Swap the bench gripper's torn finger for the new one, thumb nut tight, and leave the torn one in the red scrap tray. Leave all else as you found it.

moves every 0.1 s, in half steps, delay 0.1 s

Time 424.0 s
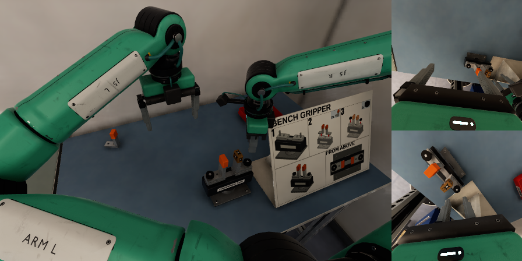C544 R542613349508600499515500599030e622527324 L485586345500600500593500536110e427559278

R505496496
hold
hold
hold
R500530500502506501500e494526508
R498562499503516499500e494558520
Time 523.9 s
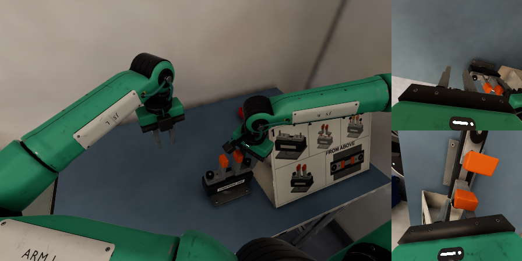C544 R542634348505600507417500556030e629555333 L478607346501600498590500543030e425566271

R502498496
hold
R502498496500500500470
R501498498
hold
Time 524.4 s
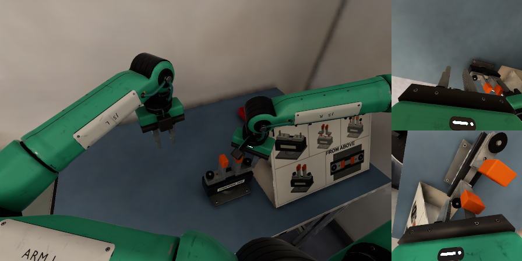C544 R542634348504600507412500548025e629555333 L478607346501600498590500543030e425566271

hold
R504498497500526500500
R503498499500568500500e484494496
R503498499500596500500
R504498497500604500500
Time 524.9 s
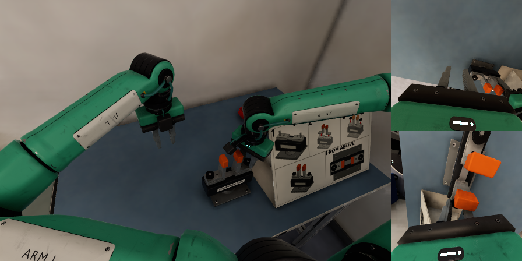C544 R541634348507600505441500581024e627554332 L478607346501600498590500543030e425566271

R504498497500604500500
R504498497500604500500
R504498497500606500500
R504498497500606500500e490494497
R504498497500582500500
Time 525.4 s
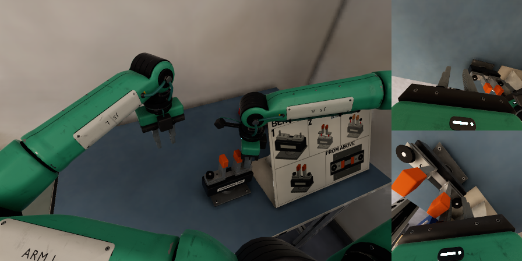C544 R541634349508600498535499593024e625552331 L478607346501600498590500543030e425566271

R505498496500540500500
hold
hold
R503498495500498500510
R503498495500498500506
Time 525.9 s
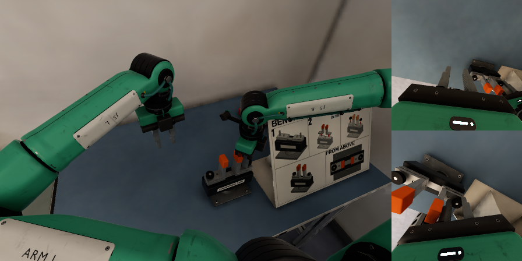C544 R541634349508600497551499586033e625552331 L478607346501600498590500543030e425566271

hold
hold
R503498499500492500500
R501498498500456500500
R502498496500416500500
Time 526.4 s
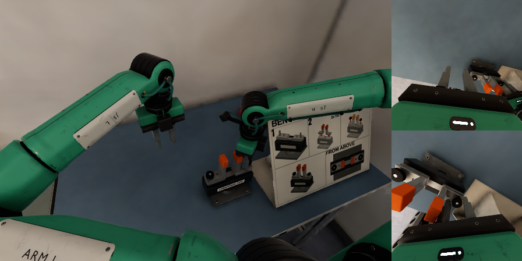C544 R542634349508600498538499592030e625552331 L478607346501600498590500543030e425566271

R502498496500398500500
R502498496500396500500
R502498496500396500500
R502498496500396500500
R502498496500396500500
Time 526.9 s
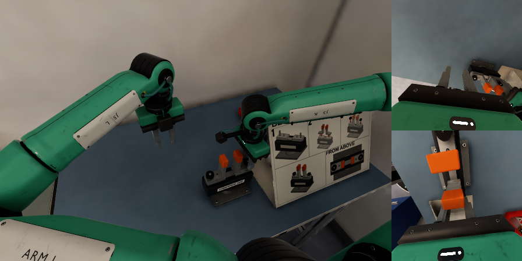C544 R542634348507600505444500583030e627554332 L478607346501600498590500543030e425566271

R504498497500402500500
R504498497500438500500
hold
hold
R500498496500500500470
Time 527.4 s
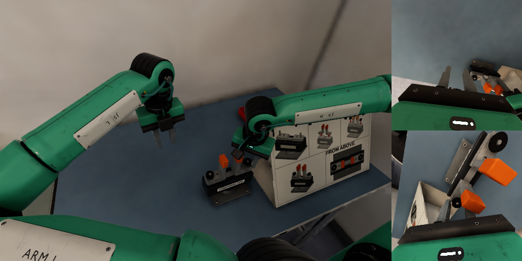C544 R542634348504600507413500548030e629555333 L478607346501600498590500543030e425566271

R502498496
hold
hold
R502498496500508500500
R502498496500546500500e484492496
R502498496500584500500
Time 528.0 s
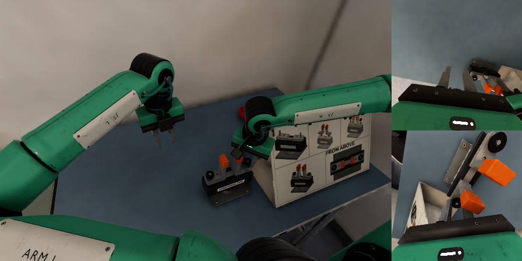C544 R542634348505600507416500554024e628554332 L478607346501600498590500543030e425566271

R502498496500602500500
R504498497500606500500
R504498497500606500500
R504498497500606500500
R504498497500606500500
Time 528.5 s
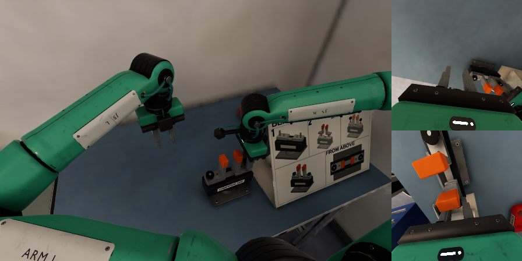C544 R541634349508600501496499600024e625553332 L478607346501600498590500543030e425566271

R504498497500598500510
R504498497499562502506
hold
R502498496
R500498496500492500500
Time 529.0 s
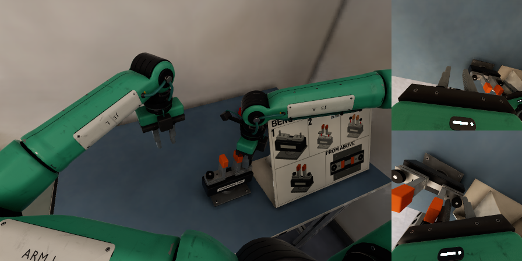C544 R542634349507600497551499586030e626552332 L478607346501600499590500543030e425566271

R499498497501456498500
R501498498501416498500
R502498496500398500500
R505498496500396500500
R504498497500396500500e502502501
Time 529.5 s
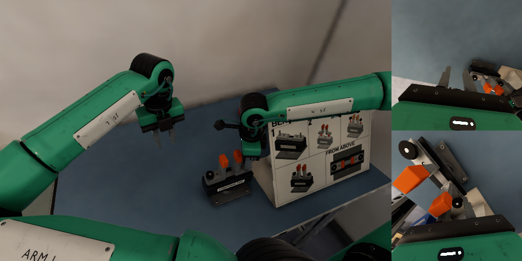C544 R541634348508600501491500600030e626554332 L478607346501600498590500543030e425566271

R502498496500396500500
R502498496500394500500
R504498497500402500500
R503498499500440500500
hold
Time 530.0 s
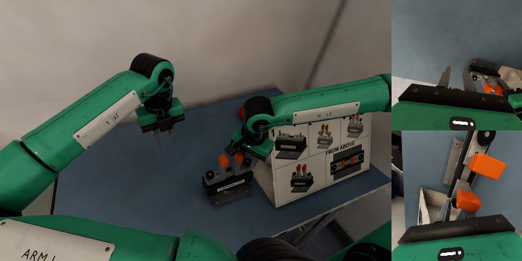C544 R542634348505600507414500552030e629555333 L478607346501600498590500543030e425566271

hold
R502498496500500500470
R502498496
hold
hold
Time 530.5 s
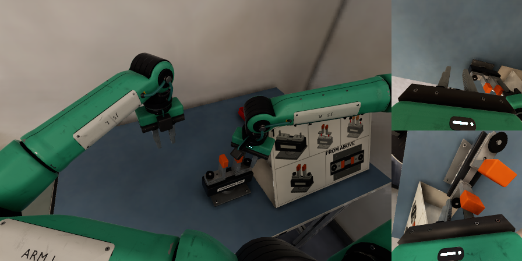C544 R542634348505600507413501548025e628555333 L478607346501600498590500543030e425566271

R502498496500508500500
R502498496500544500500
R502498496500584500500
R502498496502602501500
R502498496502606501500
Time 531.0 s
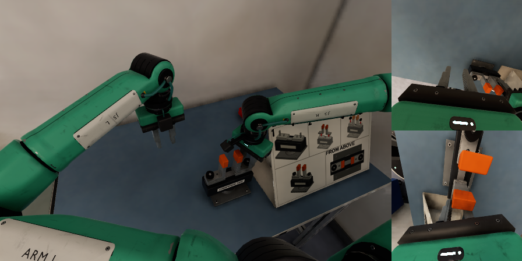C544 R542634349508600504449500586025e626554332 L478607346501600498590500543030e425566271

R504498497501606503500
R504498497502604501500e493492496
R504498497500604500500
R504498497500598500510
R504498497500562500505
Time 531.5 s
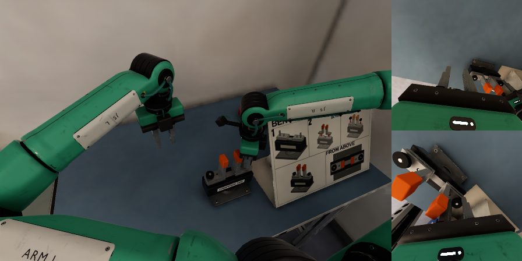C544 R542634349507600497543499590026e625553332 L478607346501600498590500543030e425566271

hold
R502498496
R502498496500492500500
R501498498500456500500
R501498498500416500500
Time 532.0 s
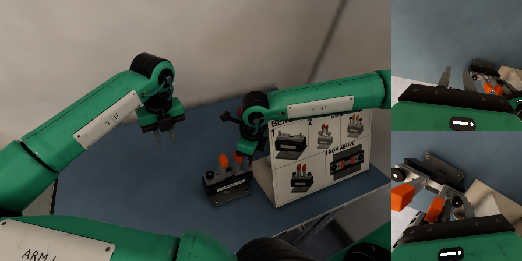C544 R542634349508600498539499592030e625553332 L478607346501600498590500543030e425566271

R502498496500398500500
R502498496502396501500
R502498496502394501500
R502498496500394500500
R502498496501396498500e506502501
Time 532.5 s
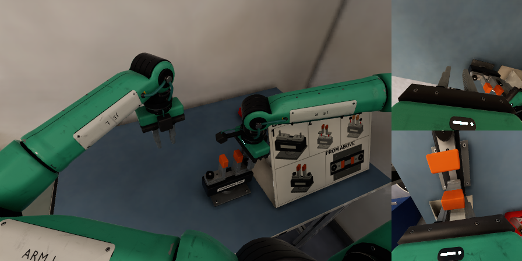C544 R542634348507600505444500583030e627555332 L478607346501600498590500543030e425566271

R504498497501404498500
R504498497500440500500
R501498498500478500500
hold
R502498496500500500470
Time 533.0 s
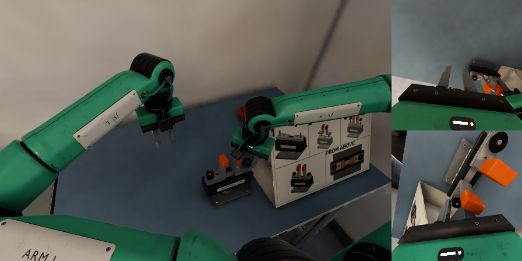C544 R542634348505600508412500548030e628555333 L478607346501600498590500543030e425566271

hold
hold
hold
R502498496500508500500
R502498496499546502500
R501498498499584502500
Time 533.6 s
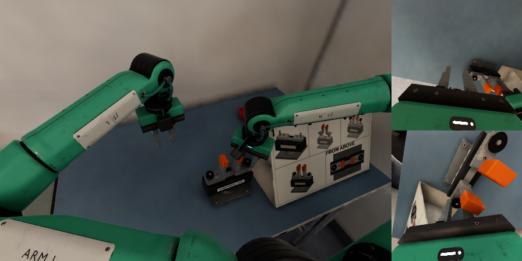C544 R542634348505600507416500554025e628555332 L478607346501600498590500543030e425566271

R501498498500602500500
R504498497500606500500
R504498497500606500500
R504498497500604500500e488492496
R504498497500604500500
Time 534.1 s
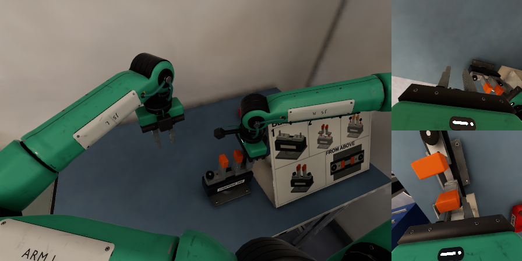C544 R541634349508600501497499600025e625553332 L478607346501600498590500543030e425566271

R504498497500598500500
R505498496500560500500
R503498495502522501500
hold
hold
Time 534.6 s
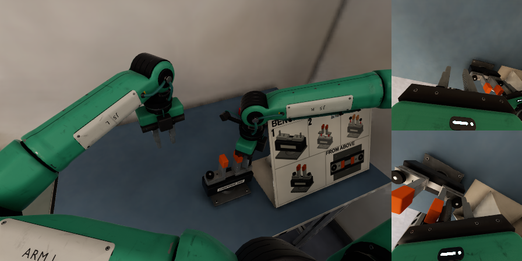C544 R541634349507600497552499586025e625552332 L478607346501600498590500543030e425566271

R503498495500498500510
R503498495500498500505
R504498497500492500500
R503498499500454500500
R501498498500416500500
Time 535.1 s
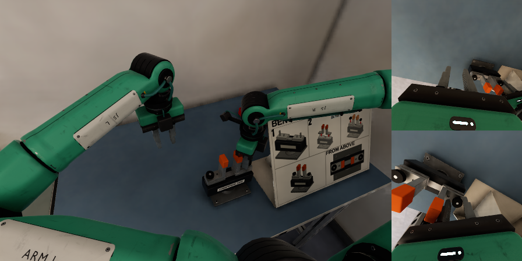C544 R542634349507600497546499589030e625553332 L478607346501600499590500543030e425566271

R500498496500398500500
R502498496500396500500
R502498496502394501500
R502498496502394501500
R504498497501396498500
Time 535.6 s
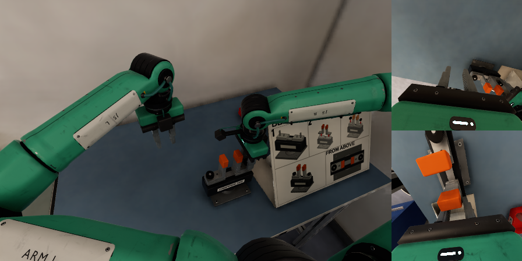C544 R542634348507600504452499588030e627555332 L478607346501600498590500543030e425566271

R504498497501404498500
R502498496500440500500
R501498498500478500500
hold
R502498496500500500470
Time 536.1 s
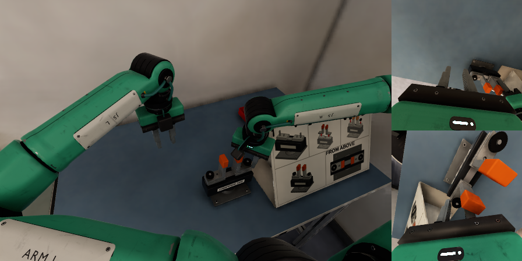C544 R542634348504600508412500548030e629555333 L478607346501600498590500543030e425566271

hold
hold
hold
R504498497500508500500
R502498496500546500500
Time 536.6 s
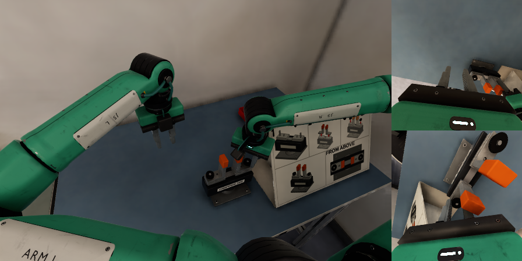C544 R542634348505600507413500550025e629555333 L478607346501600498590500543030e425566271

R501498498499584502500e484494496
R501498498499602502500
R504498497500606500500
R504498497500606500500
R504498497500604500500
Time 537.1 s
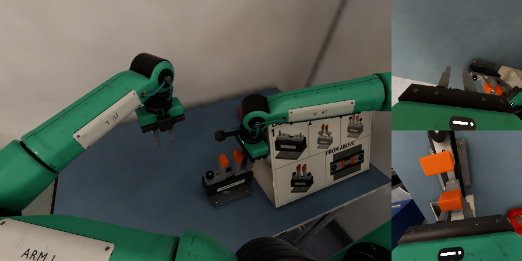C544 R541634349508600502487499599025e626554332 L478607346501600498590500543030e425566271

R504498497500604500500
R504498497500598500510
R505498496500560500505
R503498495502520501500
R501498498502504501500
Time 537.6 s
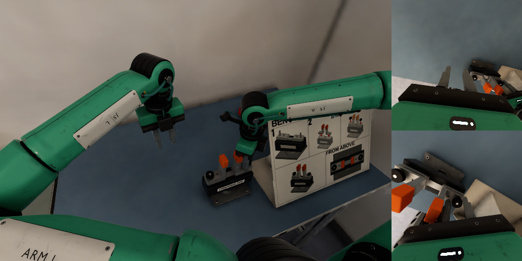C544 R542634349507600497551499586030e626553332 L478607346501600498590500543030e425566271

R501498498500492500500
R501498498500454500500
R501498498500416500500
R502498496500400500500
R503498495500396500500
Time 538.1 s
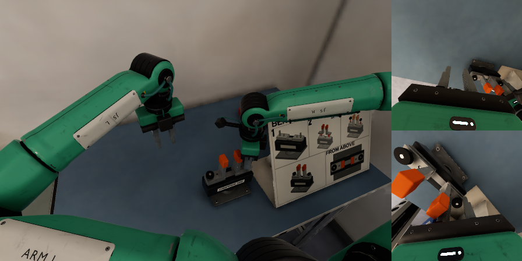C544 R542634349508600501501499600030e626554332 L478607346501600498590500543030e425566271

R502498496500394500500e500500500
R502498496500394500500
R504498497500396500500
R504498497500404500500
R504498497500440500500
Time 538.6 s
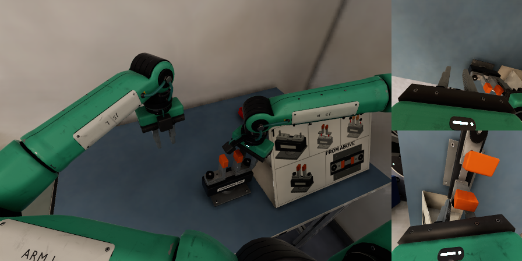C544 R542634348505600507418500557030e628555333 L478607346501600498590500543030e425566271

R501498498500478500500
hold
R502498496500502500470
R502498496
hold
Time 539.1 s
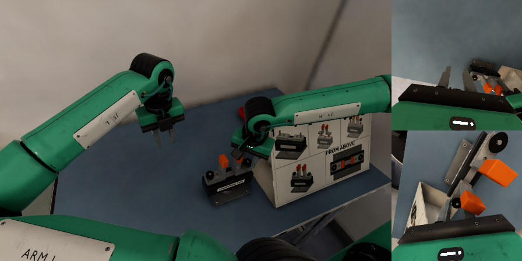C544 R542634348504600507413500549025e629555333 L478607346501600498590500543030e425566271

hold
R504498497500506500500
R504498497500544500500
R503498499500584500500
R503498499500602500500
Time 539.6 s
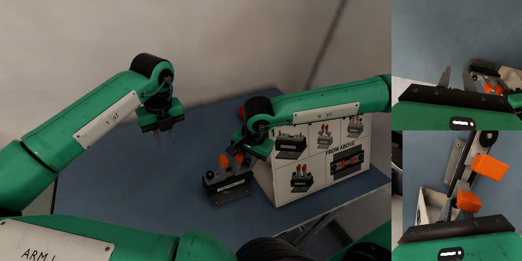C544 R541634348506600505433500574025e627555332 L478607346501600498590500543030e425566271

R504498497500606500500
R504498497500606500500
R504498497500606500500
R504498497500606500500
R504498497500598500510e495492497
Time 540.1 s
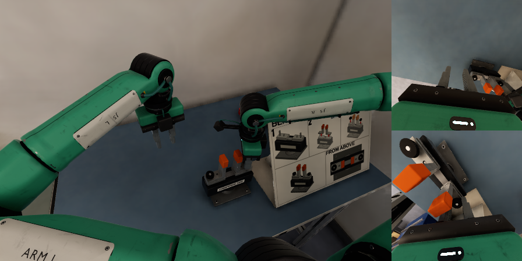C544 R541634349508600499526499596025e625554332 L478607346501600498590500543030e425566271

R505498496500560500505
R502498496500520500500
R501498498
R501498498500492500500
R502498496502456501500
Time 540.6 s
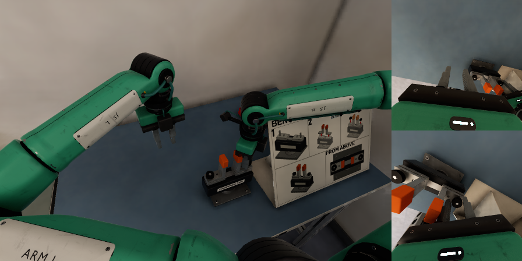C544 R542634349507600497549499587030e625553332 L478607346501600498590500543030e425566271

R502498496502416501500
R502498496500398500500
R502498496500396500500
R502498496500396500500
R502498496500394500500
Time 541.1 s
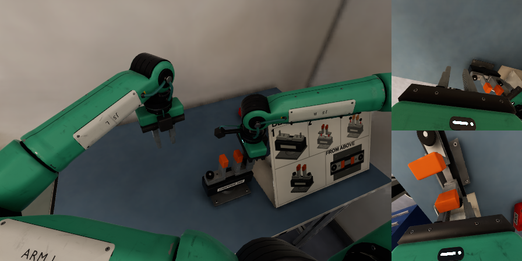C544 R542634348507600504462499593030e626555332 L478607346501600498590500543030e425566271

R502498496501394498500
R504498497501404498500
R504498497500440500500
hold
hold
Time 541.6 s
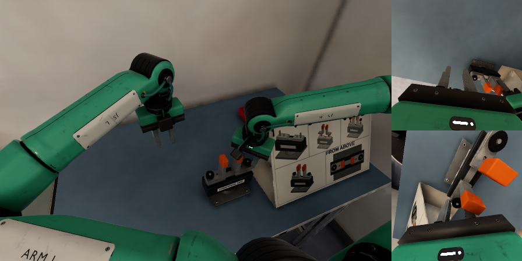C544 R542634348504600507413500549030e629556333 L478607346501600498590500543030e425566271

R501498498500500500470
hold
R502498496
hold
R502498496500508500500
R502498496500544500500
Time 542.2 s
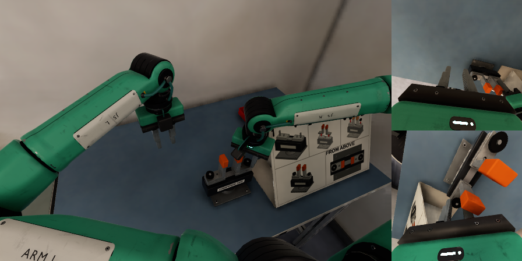C544 R542634348504600507413500549024e629556333 L478607346501600498590500543030e425566271

R502498496500584500500
R502498496500602500500e482494495
R502498496500604500500
R502498496500604500500
R502498496500604500500
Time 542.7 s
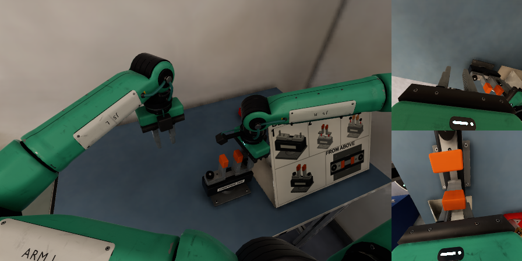C544 R542634349508600503477499597024e626554332 L478607346501600498590500543030e425566271

R504498497499604502500
R504498497499598502500
R502498496500562500500
hold
hold
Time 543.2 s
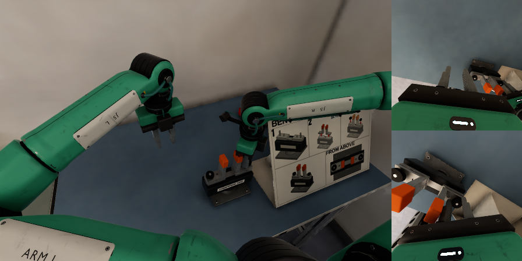C544 R542634349507600497551499586024e626554332 L478607346501600498590500543030e425566271

R502498496500500500500
hold
R503498495500500500510
R503498495500498500506
hold
R501498498
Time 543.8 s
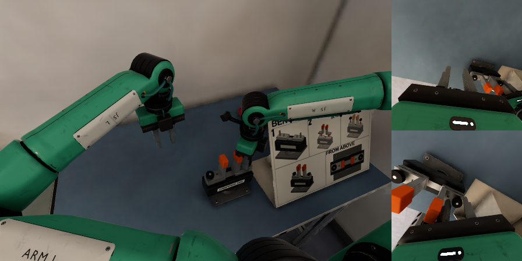C544 R542634348507600497551499586030e626554332 L478607346501600498590500543030e425566271

R501498498500494500500
R501498498500456500500
R502498496500416500500
R502498496500398500500
R504498497500394500500e500502500
